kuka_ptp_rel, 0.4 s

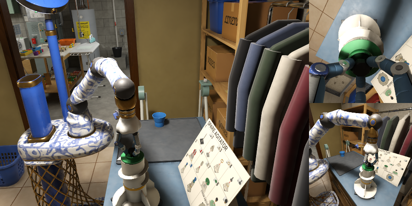R joints 35 40 -40 63 26 84 -75, 378 -453 265, 3 0 -100, 99 10 3, 25, tips 0 -20 146, 20 9 146, -17 10 146. Torso joints 577. Base. Camera 457 -1264 803, 2 92 -39, 100 -4 -4

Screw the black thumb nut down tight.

PTP_REL {A1 -4.29, A2 2.94, A3 -9.67, A4 -0.21, A5 6.56, A6 2.00, A7 44.30}
GRIP(10.5)
